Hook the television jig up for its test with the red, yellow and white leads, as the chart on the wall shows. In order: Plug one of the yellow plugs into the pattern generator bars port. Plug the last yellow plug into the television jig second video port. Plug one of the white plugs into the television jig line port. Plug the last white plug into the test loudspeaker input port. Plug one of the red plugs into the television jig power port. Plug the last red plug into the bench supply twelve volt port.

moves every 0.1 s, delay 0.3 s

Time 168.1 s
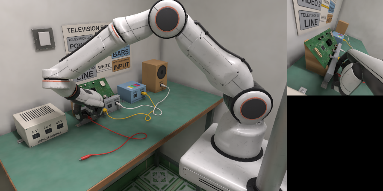C525 R438616445483597519573500568000t520554654i527578657m510564589r486561579l469560572e519507398

R497497503
hold
R498498504t503515493
hold
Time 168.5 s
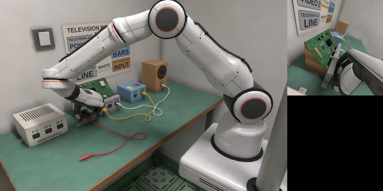C525 R438616445483597519573500568000t520554654i528579657m510564589r486561579l469560572e518507398

hold
hold
Rt502514493
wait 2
R500498502
R502498500
hold
Rt501514493i502482488
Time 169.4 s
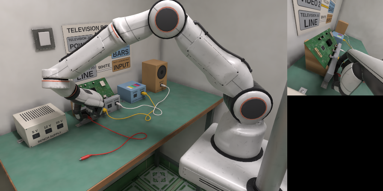C525 R438615445483597519573500568000t520554654i528578657m510564589r486561579l469560572e518507398

hold
R502499500
hold
Rt501511496i503486491
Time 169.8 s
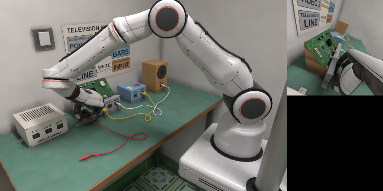C525 R438615445483597519573500568000t519554654i527578657m510564589r486561579l469560572e519506397

Rt500504498i501495497
Rt500499500i500501500
Rt500498500
Rt500498500i500502500
Rt500497500i500503500
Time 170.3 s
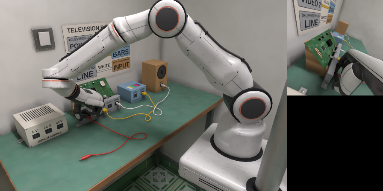C525 R438615445483597519573500568000t518554654i526579657m510564589r486561579l469560572e519506398

Rt501494501i499507500m500499502r500499502l500499502
Rt503495500m500499508r500500505
Rt504498500m499497511r500498505l501497507
Rt504500500i500501500m499498510r500497509l501498504
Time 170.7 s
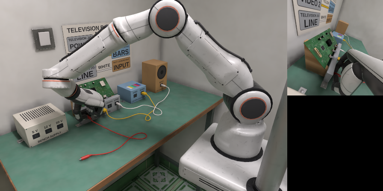C525 R438615445483597519573500568001t518550654i526581657m510564589r486561580l469560572e519506397

Rm500500503l501498507
Rm500500503r500499507l501499506
Rt501500500m500500503r500500503l501499506
Rm500500503r500500503l500500503
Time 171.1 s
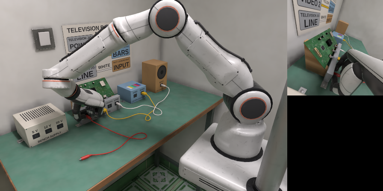C525 R438615445483597519573500568006t523547655i525587657m509561601r486558588l469557578e519506397

Rm500501503l500500501
R502499499
R505500496500499500500
R508501493500498500500
R510502491500497501500
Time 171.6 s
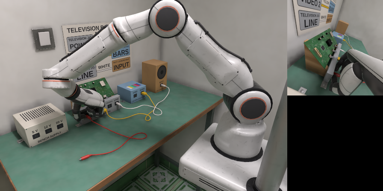C525 R438615445483597519573500568006t524547655i525587657m509561604r486557594l469556584e519506397

R511502490
R510502490500498500500
R508502492
hold
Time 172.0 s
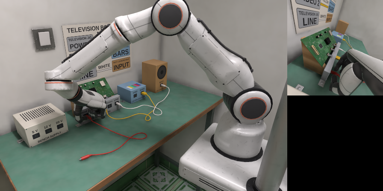C525 R440616443482597519572500570006t524547655i525587657m509562605r486557594l469556584e521504396

R502500500500500500500
hold
hold
hold
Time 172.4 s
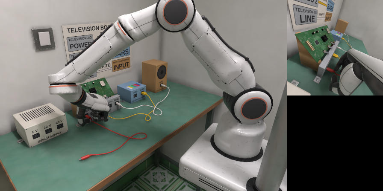C525 R443618439481597518570500572006t524547655i525587657m509562605r486557594l469556584e523502395

Rt500505500i500494500
hold
Ri500494500
Rt500503500i501494499
Rt500503500i501494499
Rt500503500i501494500
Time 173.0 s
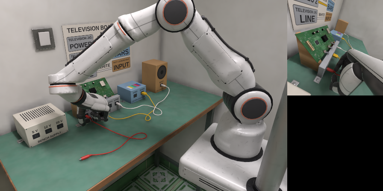C525 R443618439481597518570500572000t524550655i525583657m509562605r486557594l469556584e523502395

Rt500504500i500500499
Rt500500499i500501499
Rt501506496i501493496m500500499r500500498l501500499
Rt502512493i503486493m500499495r500500496l501501496
